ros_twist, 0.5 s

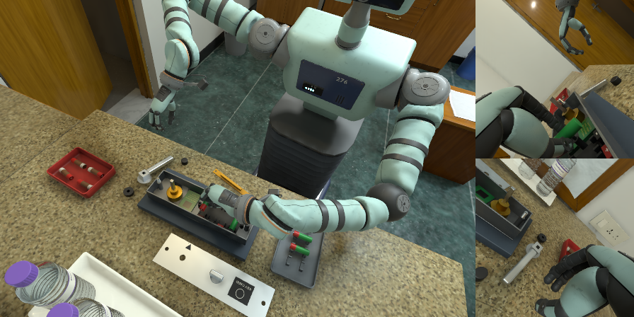R 487 -351 111, 0 0 -100, 99 -15 0, 19, tips 13 24 104, 20 55 105, 6 55 105. L 610 -114 78, 6 -50 -87, -9 86 -50, 4, tips 13 -27 105, 13 -49 106, 6 -38 53. Base. Camera 852 72 646, -56 -27 -79, -52 85 8

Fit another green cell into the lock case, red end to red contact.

right_twist: {linear: {x: 0.000, y: 0.000, z: 0.000}, angular: {x: 0.00, y: 0.00, z: 0.00}}
right_gripper: {position: 0.019}
right_thumb: {thumb_x: 0.000, thumb_y: 0.000, thumb_z: 0.000}
right_index: {index_x: 0.000, index_y: 0.000, index_z: 0.000}
right_middle: {middle_x: 0.000, middle_y: 0.000, middle_z: 0.000}
left_twist: {linear: {x: -0.001, y: 0.003, z: -0.033}, angular: {x: 0.01, y: 0.00, z: 0.08}}
left_gripper: {position: 0.000}
left_thumb: {thumb_x: 0.000, thumb_y: -0.010, thumb_z: -0.005}
left_index: {index_x: 0.001, index_y: 0.007, index_z: -0.004}
left_middle: {middle_x: 0.000, middle_y: 0.000, middle_z: 0.000}
cmd_vel: {linear: {x: 0.000, y: 0.000}, angular: {z: 0.000}}
